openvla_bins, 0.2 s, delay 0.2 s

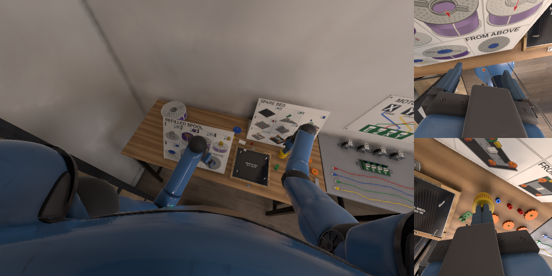R 508 84 891, 0 53 85, 93 -31 19, 5. L -19 122 761, 9 43 90, 80 50 -32, 92. Base. Camera 1728, 0 -53 -85

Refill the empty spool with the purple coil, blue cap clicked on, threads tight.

95 108 123 128 146 156 1 128 128 128 128 128 128 249 128 128 128
